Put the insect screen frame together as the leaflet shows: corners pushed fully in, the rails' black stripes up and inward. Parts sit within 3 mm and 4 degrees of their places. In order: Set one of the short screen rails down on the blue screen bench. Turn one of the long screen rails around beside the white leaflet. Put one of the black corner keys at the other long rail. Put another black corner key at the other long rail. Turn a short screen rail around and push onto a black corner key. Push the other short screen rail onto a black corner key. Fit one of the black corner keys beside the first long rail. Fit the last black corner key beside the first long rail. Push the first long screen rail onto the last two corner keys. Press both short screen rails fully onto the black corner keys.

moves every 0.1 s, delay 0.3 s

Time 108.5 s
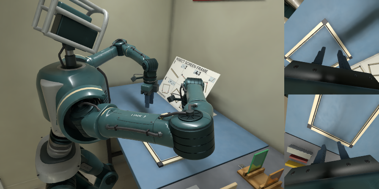C526 R547621398500600500539500592032e528562325 L511622463500600500538500592035e469558524

R489528494500468501500 L494528507500467500500
R491523495500475500500 L495523506500474501500
R494516497500483500500 L497516504500483501500
R498508499500492500500 L498508501500492500500
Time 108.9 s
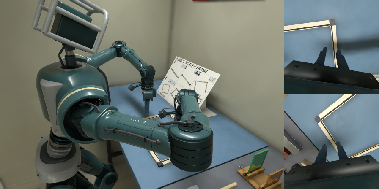C526 R542632395500600500486500599031e527567322 L508633466500600500486500599031e468561527

R499502500500498500500
R500500500
hold
hold
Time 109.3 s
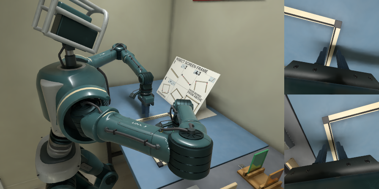C526 R539640394500600500459500591031e527570321 L507640468500600500459500591031e467565528

hold
R501509500500501500500 L500509501500501500500
R503517500 L499518501e502506500
R502518500 L499518500500501500500
R501513500 L500513500
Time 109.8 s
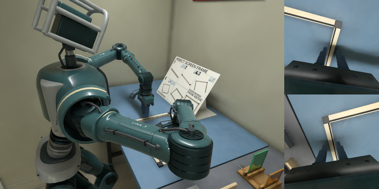C526 R539640394500600500459500591031e527570321 L507640468500600500459500591031e467565528

R500510500 L500510500
R500507500 L500507500
L500504500
R500502500
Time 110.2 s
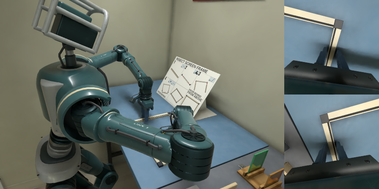C526 R540647394500600500460500592031e528572322 L506647468500600500460500592031e469568527

hold
R500502500500501500469 L500502500499500500469
hold
R500502499
hold
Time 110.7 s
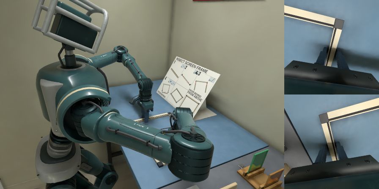C526 R540648394500600500460500592031e528573322 L506649468500600501460499592031e469569527

hold
hold
hold
hold
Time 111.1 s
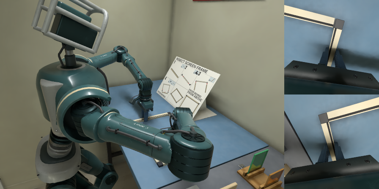C526 R540648394500600501461500592019e528573322 L506649469500600501460499592019e469569527

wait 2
R500501500499499501500 L501501498
R499500501 L501500498
hold
R499500501
hold
